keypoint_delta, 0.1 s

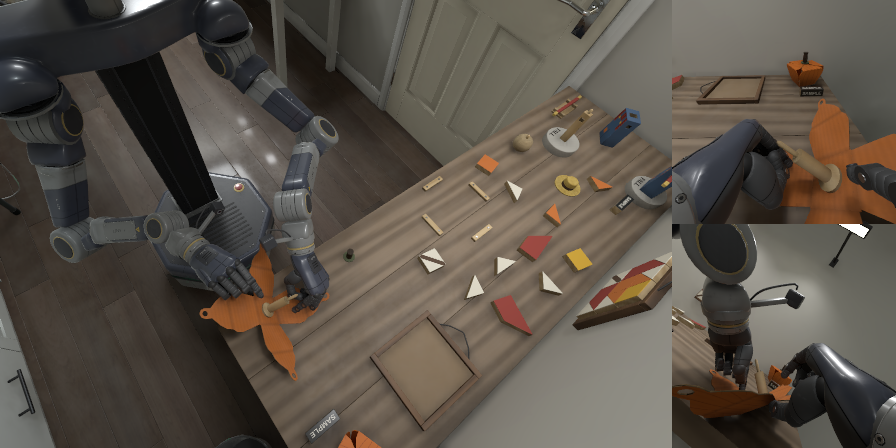R -115 726 219, 64 60 -48, 48 -80 -36, 23, tips 15 20 125, 15 72 125, 6 44 74, -10 40 66, -21 39 60. L -27 788 202, -34 82 -46, -80 1 61, 0, tips 21 -44 80, 17 -48 124, 6 -43 75, -10 -40 66, -22 -38 60. Base. Camera 802, 7 88 47, 100 -8 0

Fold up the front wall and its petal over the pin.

R500500500503496498498503501t500502500i500500501m500500500r500500500l500499499 L500504500499501501499501501t501500500i499497501m500500500r500500500l500500500 B500500500
